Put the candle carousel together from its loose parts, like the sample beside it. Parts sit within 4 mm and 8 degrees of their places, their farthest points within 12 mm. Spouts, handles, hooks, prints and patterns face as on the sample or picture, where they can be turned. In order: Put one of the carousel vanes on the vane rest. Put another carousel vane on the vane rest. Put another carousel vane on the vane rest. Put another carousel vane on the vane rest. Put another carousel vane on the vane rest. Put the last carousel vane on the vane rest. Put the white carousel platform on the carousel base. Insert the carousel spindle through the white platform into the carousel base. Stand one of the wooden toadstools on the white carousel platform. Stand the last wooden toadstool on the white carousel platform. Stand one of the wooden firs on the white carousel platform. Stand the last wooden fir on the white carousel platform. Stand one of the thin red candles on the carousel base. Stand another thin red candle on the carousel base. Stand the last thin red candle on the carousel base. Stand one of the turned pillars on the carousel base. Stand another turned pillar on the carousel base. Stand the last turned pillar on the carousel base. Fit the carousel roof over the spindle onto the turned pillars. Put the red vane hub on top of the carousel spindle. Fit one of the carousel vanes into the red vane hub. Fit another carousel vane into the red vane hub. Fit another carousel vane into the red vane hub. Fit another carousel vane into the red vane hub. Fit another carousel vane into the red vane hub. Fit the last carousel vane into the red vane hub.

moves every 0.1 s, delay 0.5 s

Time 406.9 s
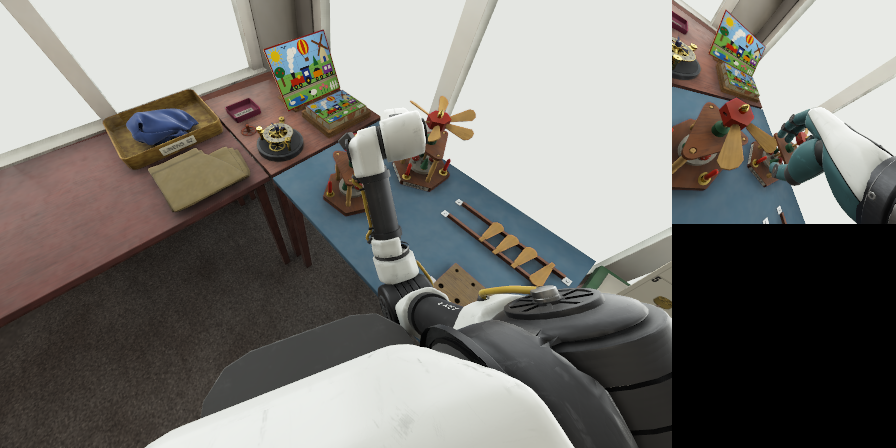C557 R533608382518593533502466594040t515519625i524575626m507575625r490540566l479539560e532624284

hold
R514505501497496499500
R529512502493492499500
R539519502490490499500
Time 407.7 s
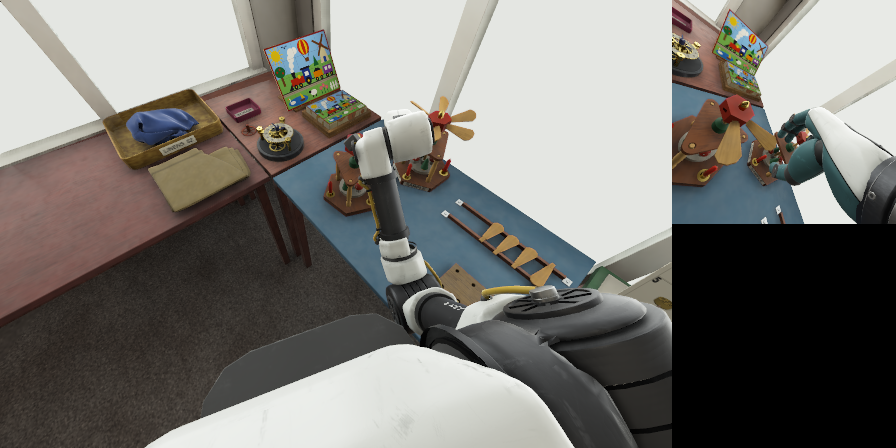C556 R539611382518594530496471595040t515519625i524575626m507575625r490540566l479539560e545624286

R539528498489490501500
R541528496490490502500
R542528494491490503500
R543527492492491503500
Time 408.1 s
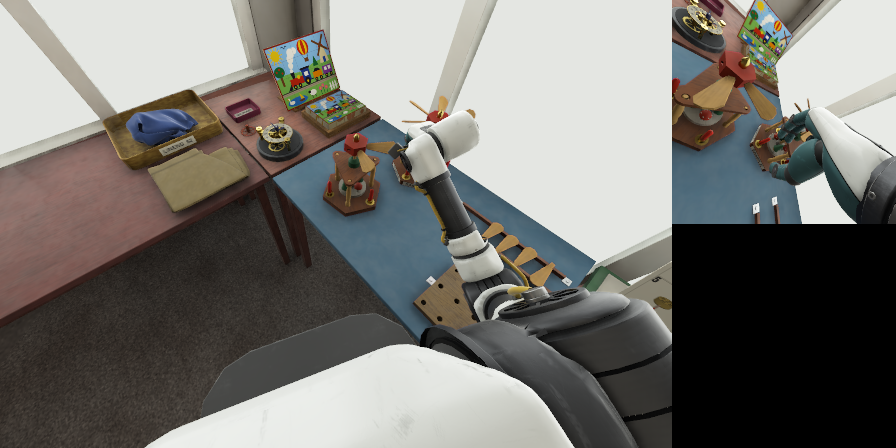C556 R555622382516597518481485597040t515519625i524575626m507575625r490540566l479539560e571618284

R543526490493492503500
R543525488495492503500
R542525486496493503500
R541525484497494504500
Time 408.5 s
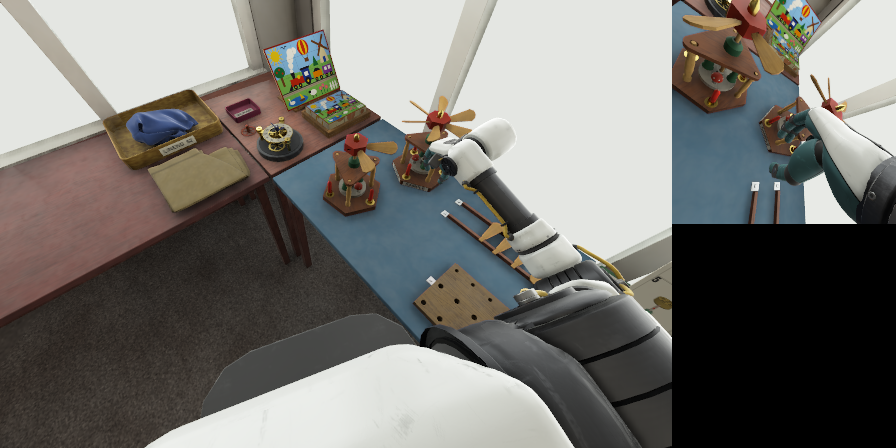C556 R572635380512599505467500594040t515519625i524575626m507575625r490540566l479539560e595602280

R541524482498494504500
R541524480500495503500
R539524478501495503500
R535524478502496503500
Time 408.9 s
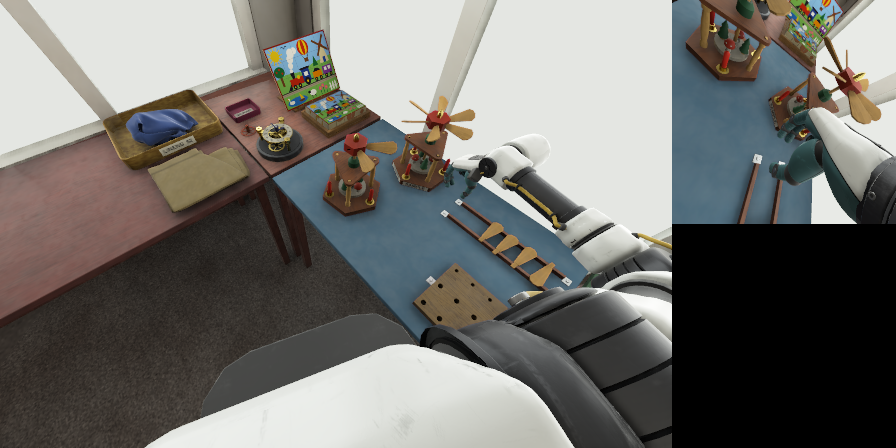C556 R591647376508600497455507589040t515519625i524575626m507575625r490540566l479539560e607587277

R530522479503497502500
R521518483
R514513487502499500500
R507508491
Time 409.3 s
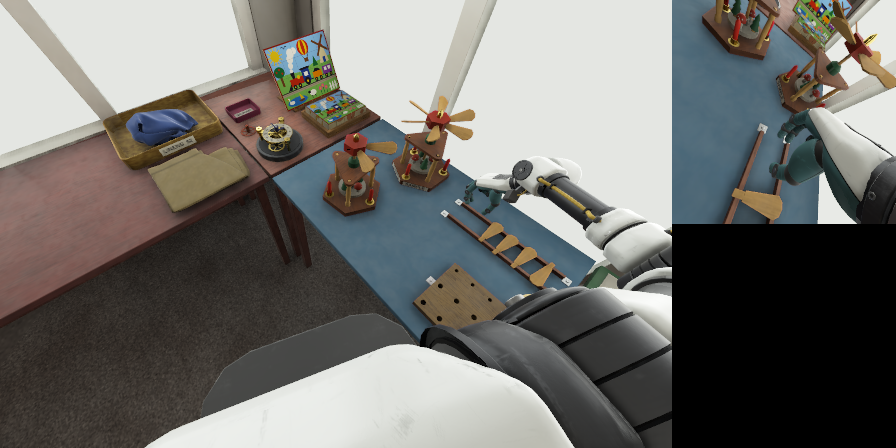C556 R609658368503600495448506585040t515519625i524575626m507575625r490540566l479539560e610580276

R504505494501500500500
R501501497
hold
hold
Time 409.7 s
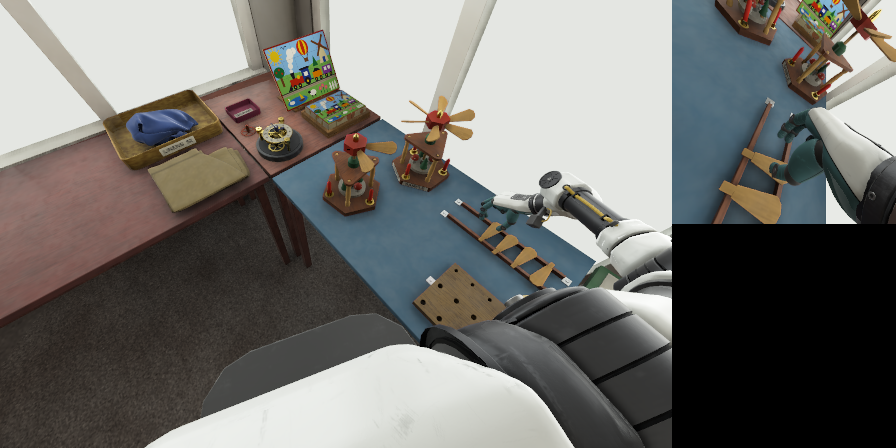C556 R621668360500600499445501583040t515519625i524575626m507575625r490540566l479539560e609583275

hold
hold
hold
hold
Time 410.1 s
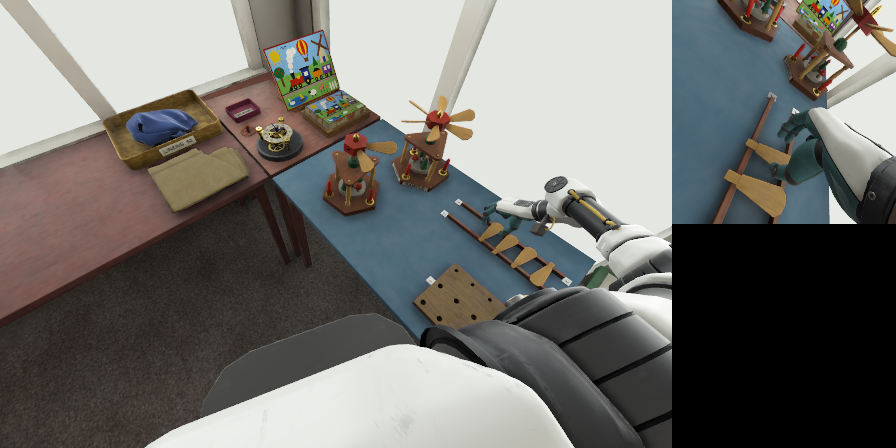C556 R623670358500600500445500583040t515519625i524575626m507575625r490540566l479539560e609583275

R498506498500499500500
R497515497
R497517498
R498512499
R498506499
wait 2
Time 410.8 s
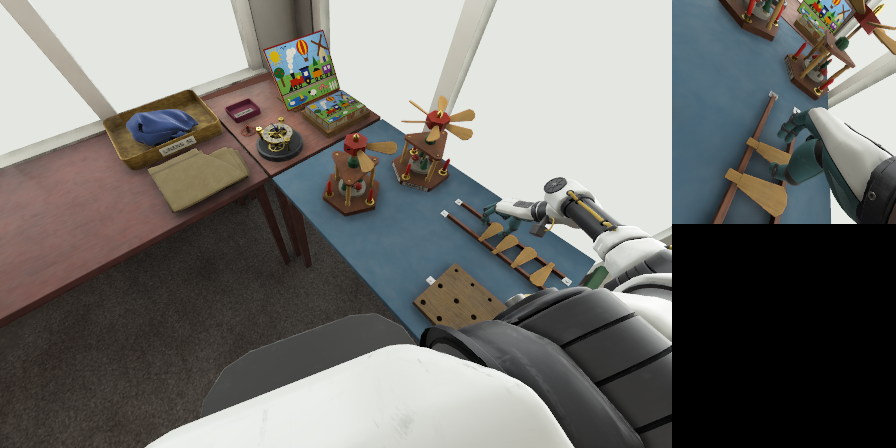C556 R623672358500600500444500583040t515519625i524575626m507575625r490540566l479539560e608585276

Rt500506500i500494500m500495500
hold
Rt500506500i500494500m500495500
Rt500506500i500494500m500495500
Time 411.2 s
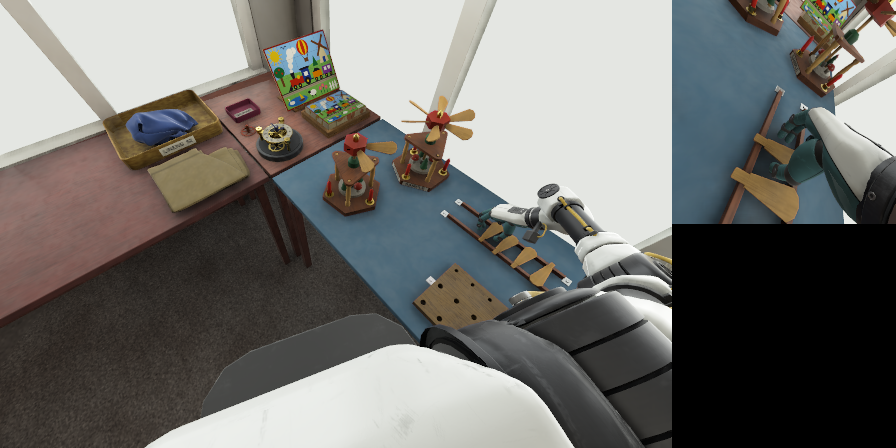C556 R622678358500600500444500583040t515519625i524575626m507575625r490540566l479539560e604591277

Rt500506500i500494500m500495500
Rt500506500i500494500m500495500
Rt500502500i500498500m500499500
Rt500508498i499496499m499497499r500500499l500500499
Rt501515495i499493497m499494497r500500497l500500498
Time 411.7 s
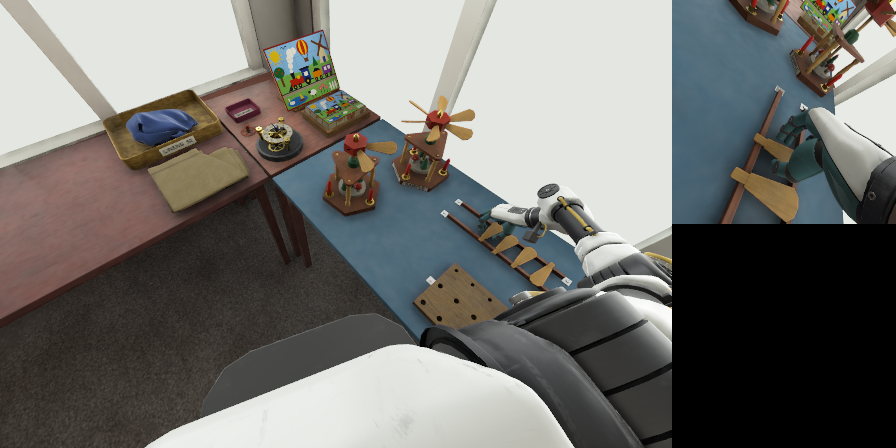C556 R622678358500600500444500583030t515525625i524569626m507570625r490540566l479539560e604591277

Rt501519494i498491497m499492497l501500497
R498497499t502518494m500492497r500500497
R498491499t502519494i498490497m500491497r500500497l501501497
R499485499t502518494i499490497r500500497
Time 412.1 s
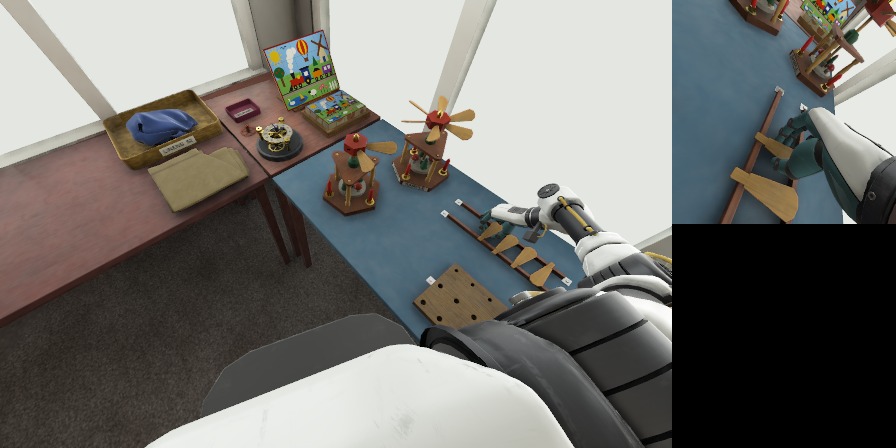C556 R622677358500600500444500583023t515528625i524564626m507567626r490540566l479539559e604591277

R499479499r500500497l500500498
R498478499r500500497l500500498
R498485499
R498493499r500501498l500501498
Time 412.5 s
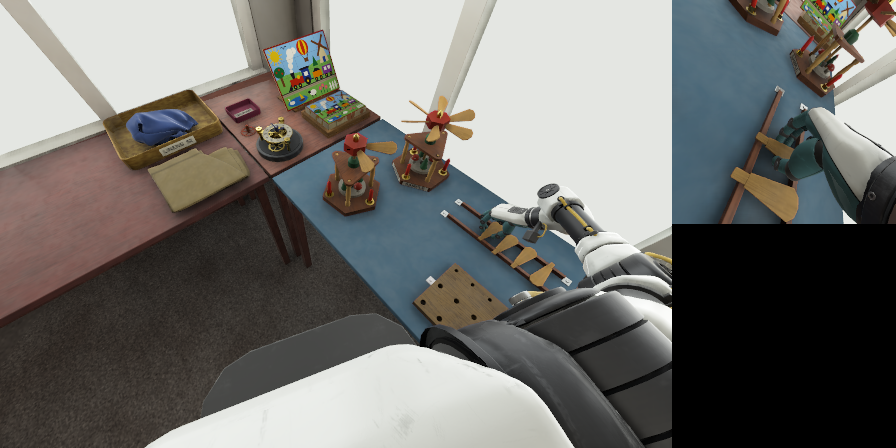C556 R622677358500600500444500583020t515530624i523564625m506566625r490540562l479539556e605590277

hold
hold
R490485504499497501500r499501499l500501499
R481471509499495501500
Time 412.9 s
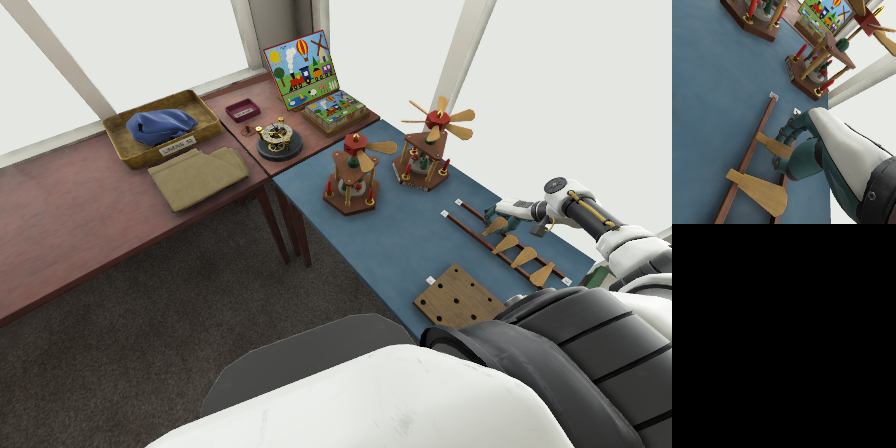C556 R622670358500600500444500583020t515530624i524564625m507566625r491540559l479540554e609584275

R475461514500494501500
R470459515500493501500r500501499l500501499
R466458516500493502500
R465460515501493502500
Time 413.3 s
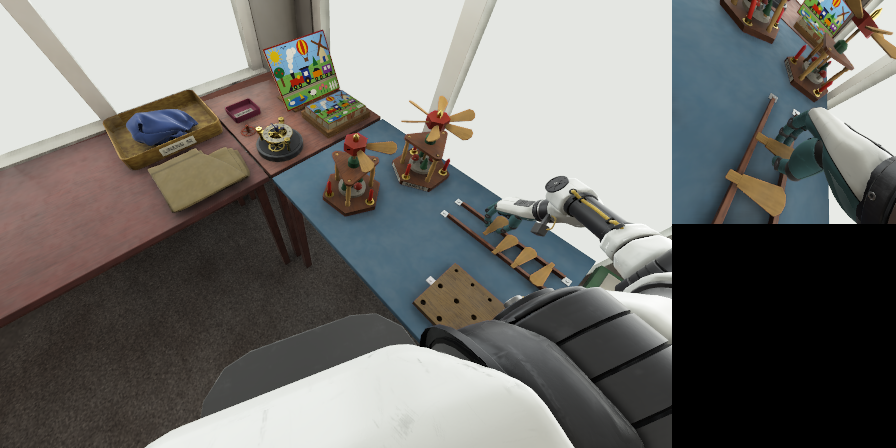C556 R621668358499600500443500582020t515530624i524564625m507566625r490541557l479541552e610581275

R464462516502493502500
R463463516503494502500
R463464515504494503500
R462463515505494503500
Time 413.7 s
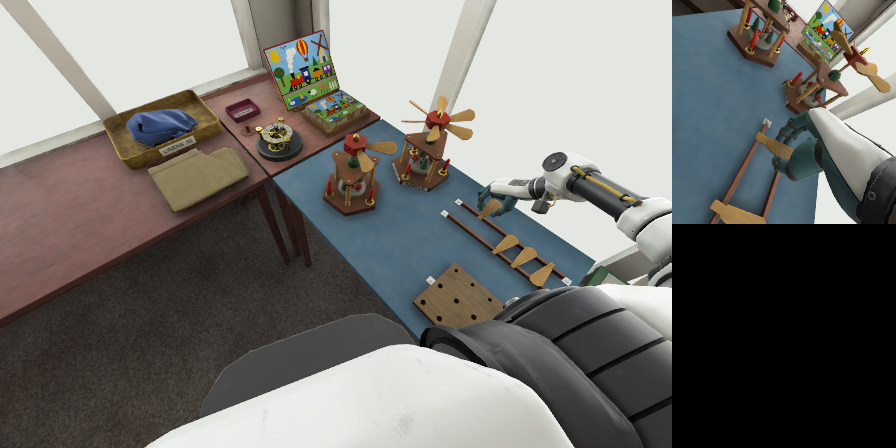C556 R609651365498600499435499576020t515530624i524564625m507566625r490542556l478542551e613569278

R461465515505494503500
R461467515506494504500
R460468516507495505500
R460470518508496505500
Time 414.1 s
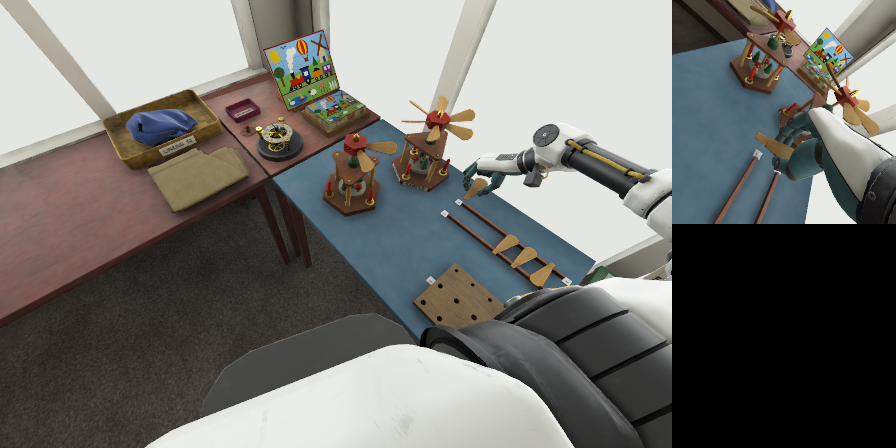C556 R594636373495600503428494569020t515530624i524564625m507566625r490542556l478542551e614563280

R459474521509496505500
R459479524510497506500
R458484528510498506500
R459489531510498506500
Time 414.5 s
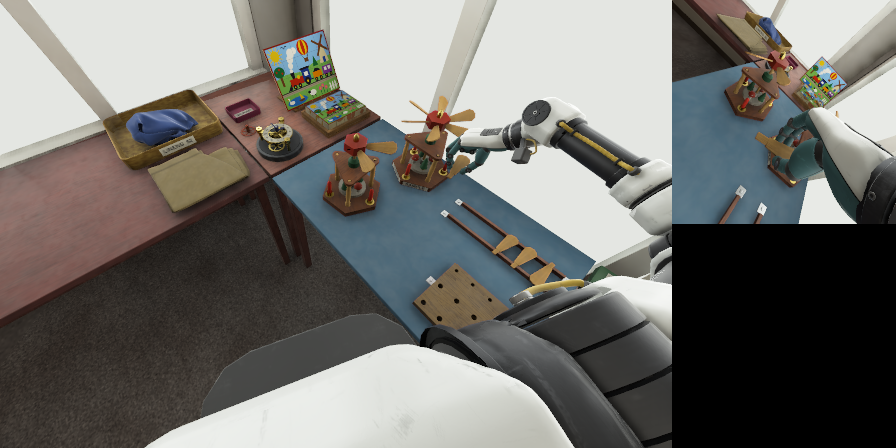C556 R578622380489599511423485562020t515530624i524564625m507566625r490542556l478542551e611570283

R459494533509499506500
R461498534508500506500
R463503535508501506500
R464507534507502505500
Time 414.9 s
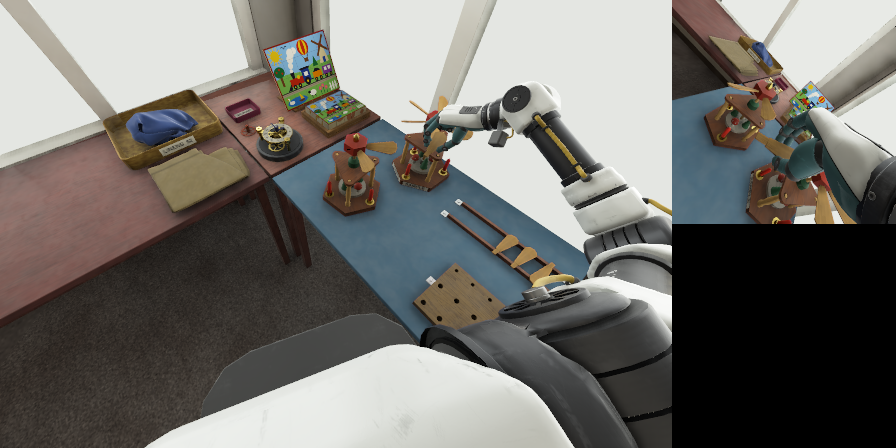C556 R562613389481596522422472556020t515530624i524564625m507566625r490542556l478542551e604582288

R469514531506503504500
R475519527505504504500
R483520519503504504500
R490517510502504502500
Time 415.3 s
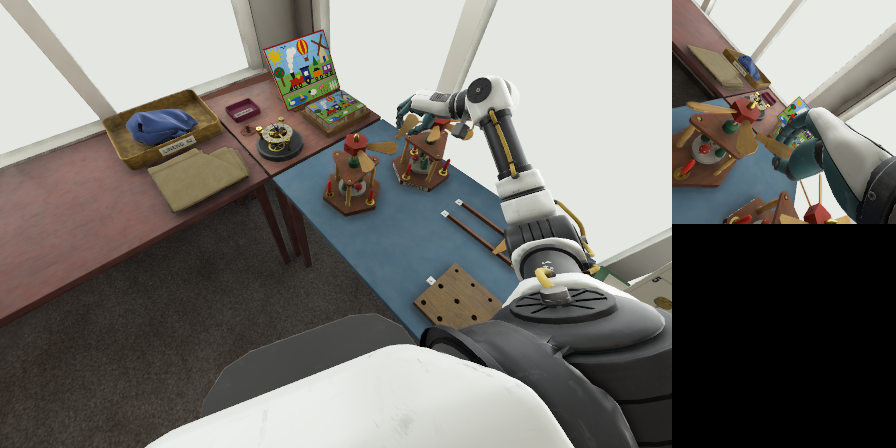C556 R545612405473590533424458550020t515530624i524564625m507566625r490542556l478542551e585596300

R495513503501503501500
R497509500
R497503499
R498499499t502517495m499490496r500501500
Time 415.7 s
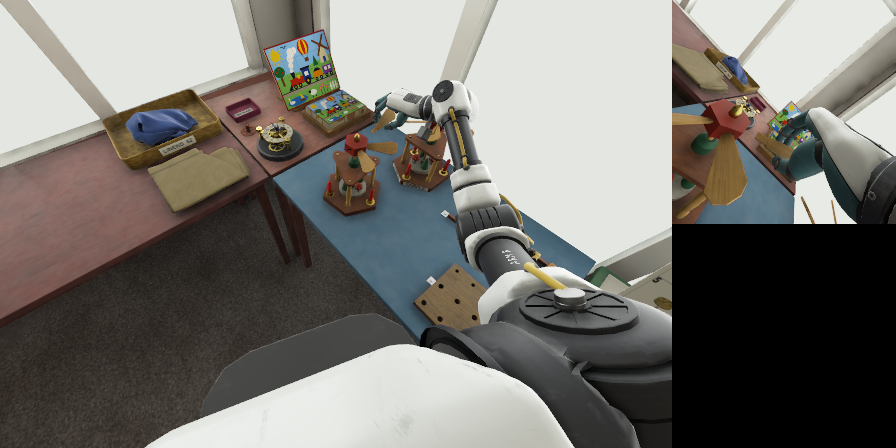C556 R532619419468585541430449550020t515530624i524564625m507566625r490542556l478542551e564601310

hold
hold
hold
hold
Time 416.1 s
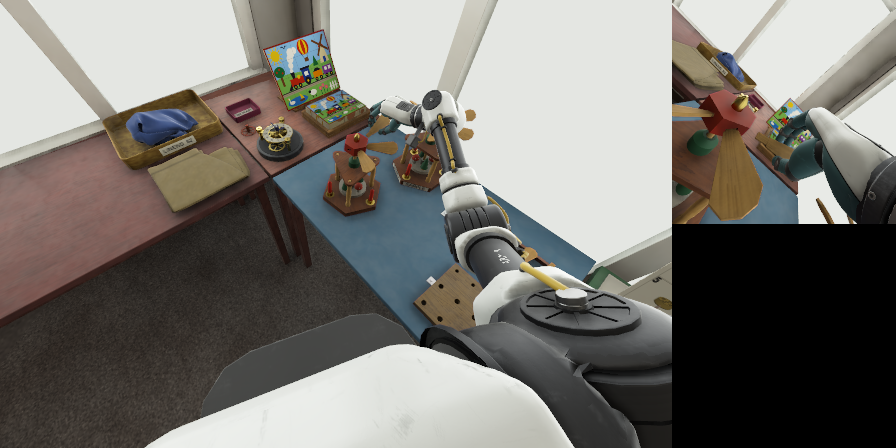C556 R531624421468585543432448552020t515530624i524564625m507566625r490542556l478542551e562602310

R500498498500500501500
hold
R500498498
hold
hold
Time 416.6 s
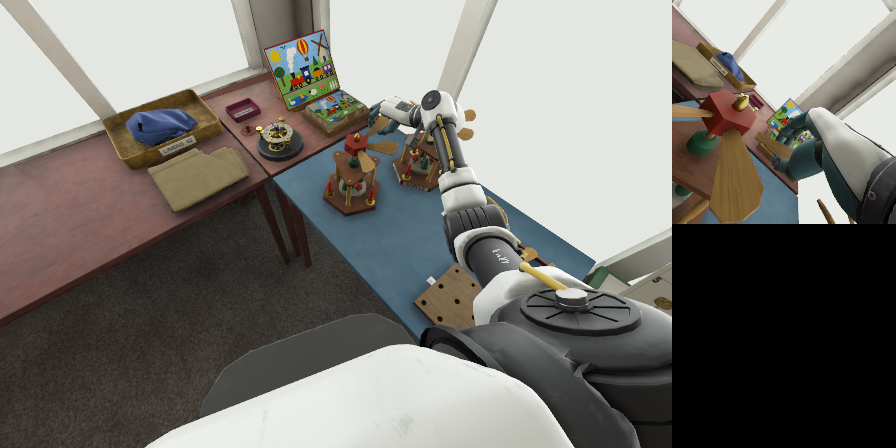C556 R531624421468585543432448552020t515530624i524564625m506566625r490543556l478542551e562602310

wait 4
R497497496502500498500
R494496493504500497500
R493496491504500497500
R494497492503500498500
R495497493502500499500
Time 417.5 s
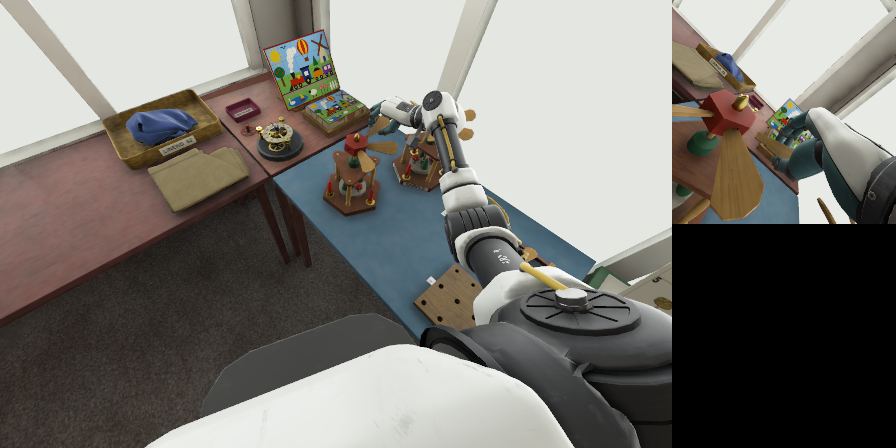C556 R531624421467584543432448552020t515530624i524564625m506566625r490543556l478542551e562602310

R495498494
R495498495
R495498495t500518495
R497496495
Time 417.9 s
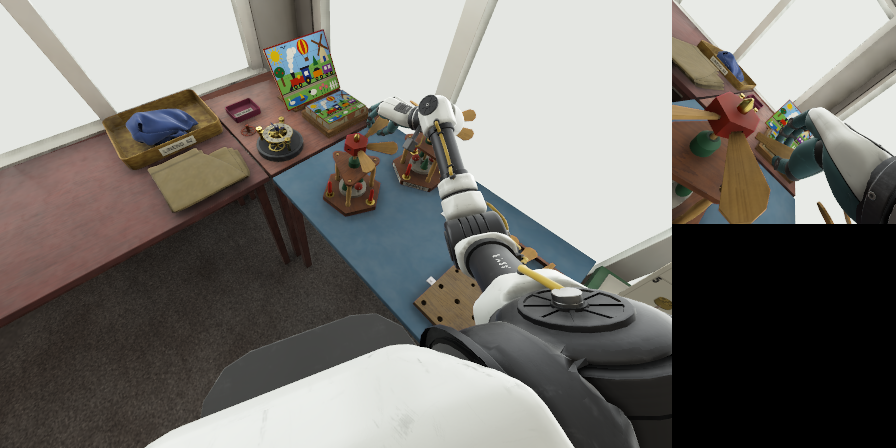C556 R529624419470584546431448550020t515530624i524564625m506566625r490543556l478542551e562604307

R497496496
R498498497
R497501497
R497499496
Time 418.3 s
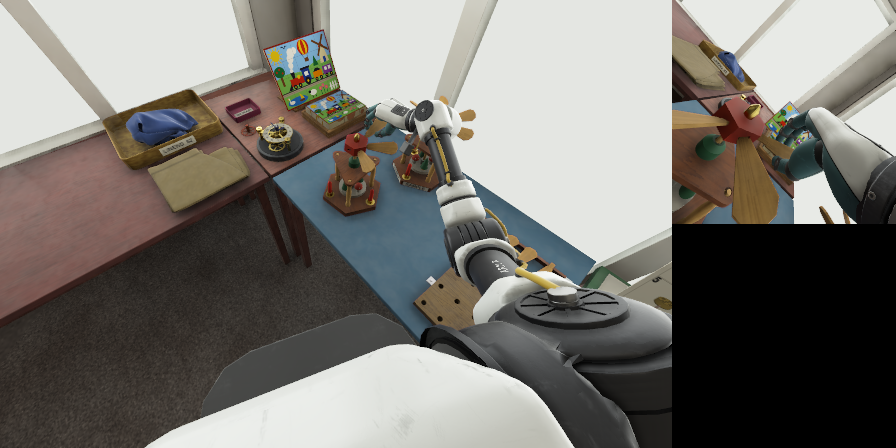C556 R527623417471583547430448549020t515530624i524563625m506566625r490543556l478542551e562607305

R497497496
R497497496
R497498496
R497499496t503518495
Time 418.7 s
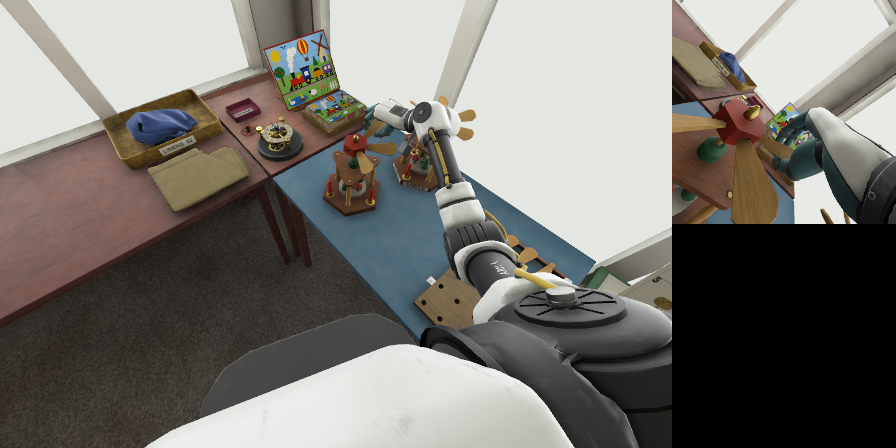C556 R527623416471583547430448549020t514529625i524563625m506566625r490543556l478542551e562607304

R497499497
hold
R498498498
hold
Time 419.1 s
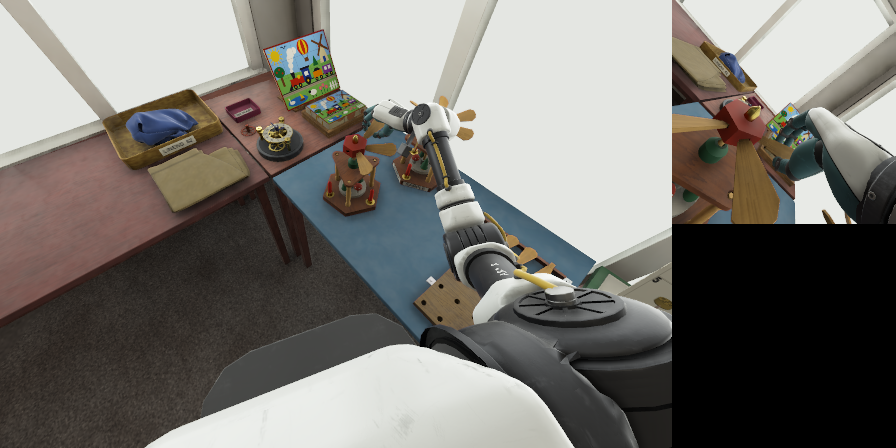C556 R526623415471583547430448549020t514529625i524563625m506566625r490543556l478542551e562608303

hold
hold
R497498496500501500500
R495498494
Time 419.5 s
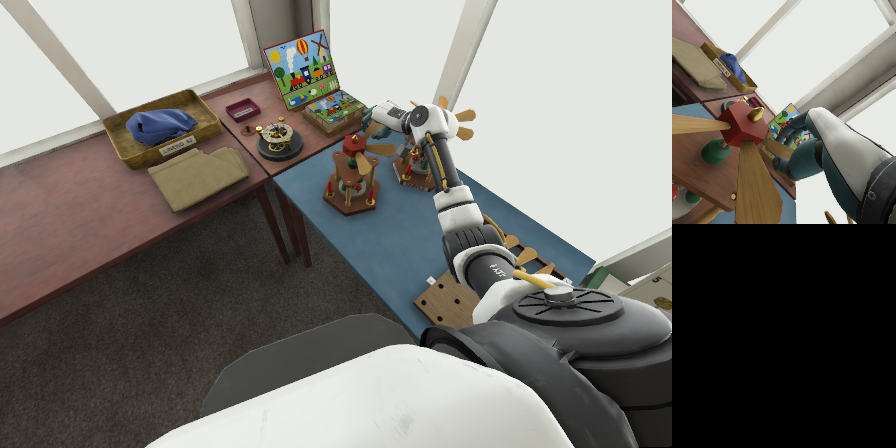C556 R525623415471583547430448549020t514529625i524563625m506566625r490543556l478542551e562609303

R494499492500501500500
R495499493500501500500
R496499495
hold
hold
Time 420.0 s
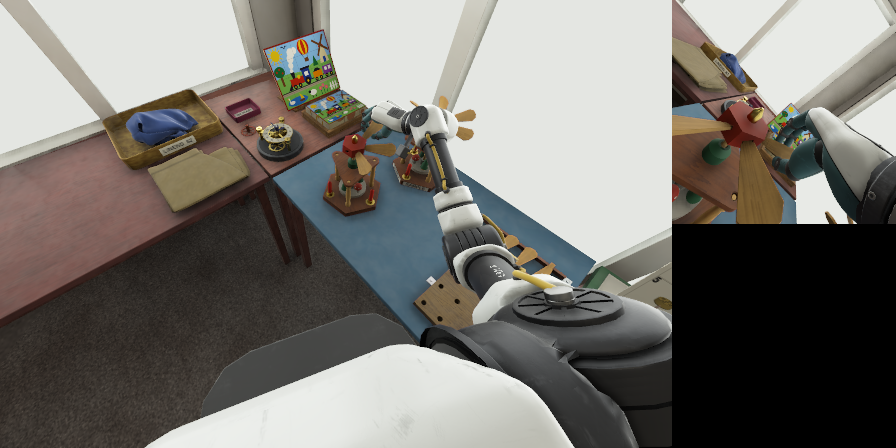C556 R525623414471583547430448549020t514529625i524563625m506566625r490543556l478542551e562609303

hold
Rt504519494
hold
hold
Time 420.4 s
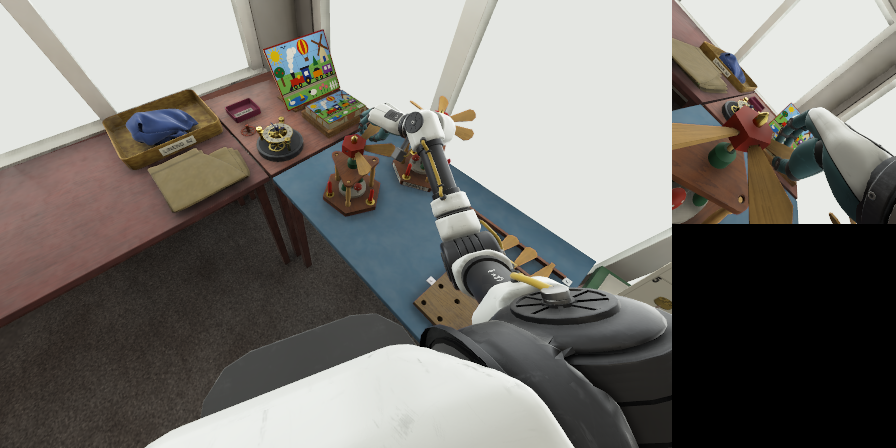C556 R523624412472583548431448550020t514529625i524563625m506565625r490543556l478542551e561611301

R502499501497502500500
R506500504494505500500
R506500501495510500500
R505499495498514500500
R503498490500517500500
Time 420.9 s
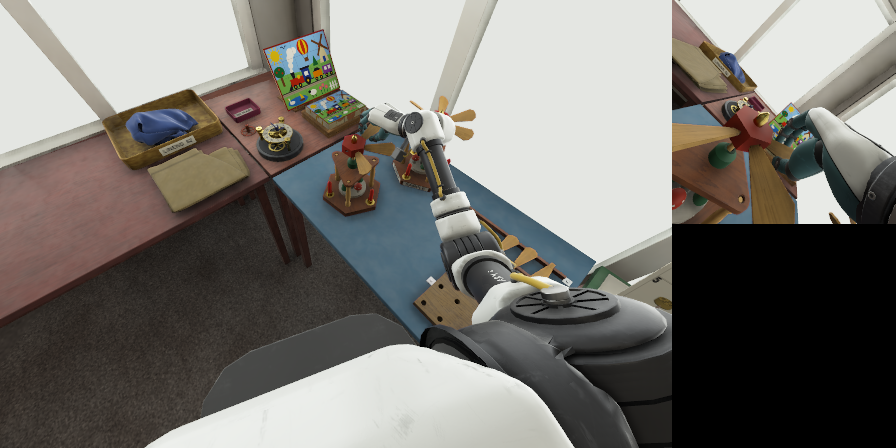C556 R523624412472583548431448550020t515529625i524563625m506565625r490543556l478542551e561611300

R503498490501519499500t501518494
R502498490500519499500
R501498490500519500500
R500498490500519500500
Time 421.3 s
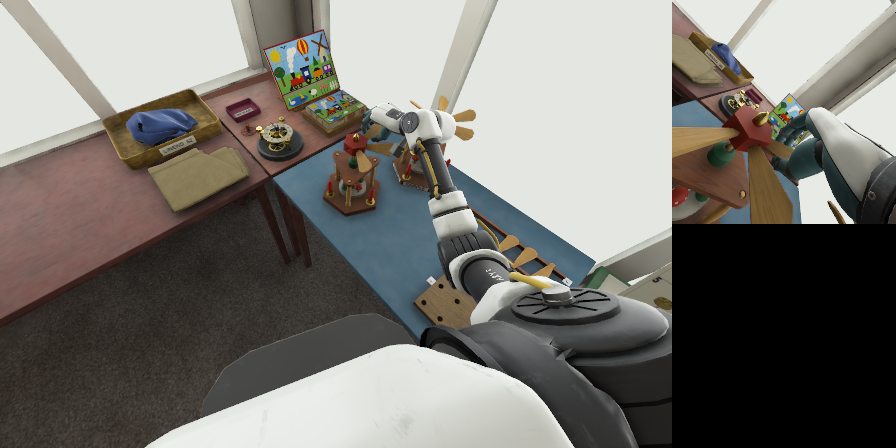C556 R525625413476586545437451560020t516529625i524563625m506565625r490543556l478542551e560611301

R500499489500519499500
R499498489501519499500
R499498490501519499500
R498498490500519500500
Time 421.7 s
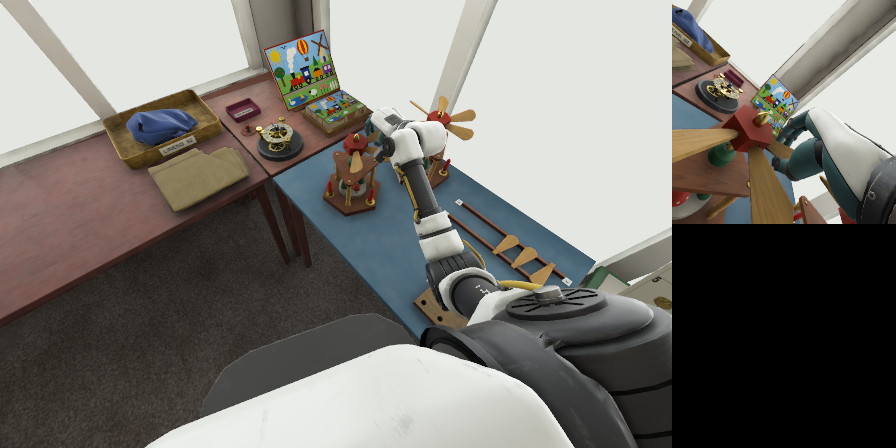C556 R528624409491586550458451577020t515529624i524563625m506565625r490543556l478542551e553619292

R497498490500519500500
R497499490500518499500
R497499491500517499500
R497498492500515499500
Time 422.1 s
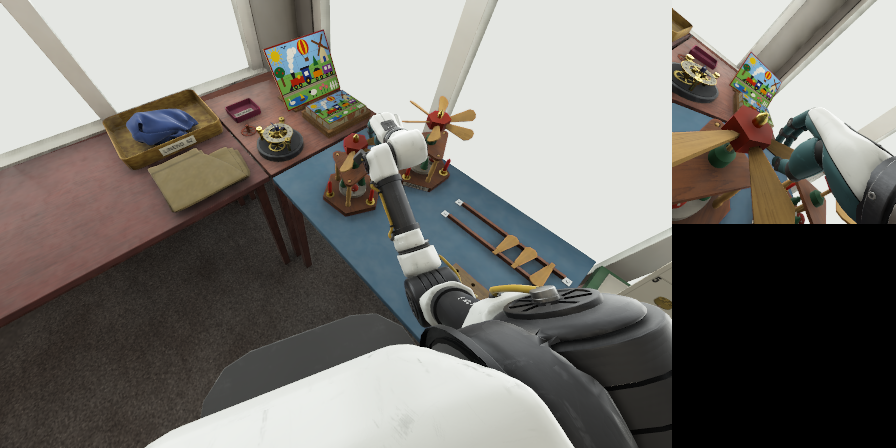C556 R528624406503586551478451584020t515529624i524563625m506565625r490543556l478542551e545623288

R497498494500511500500t502514496i499493498m500494498
R498498496500506500500t501505499i500498499m500498499
Rt500499500i500501500m500501500
Rt500497500i500503500m500503500
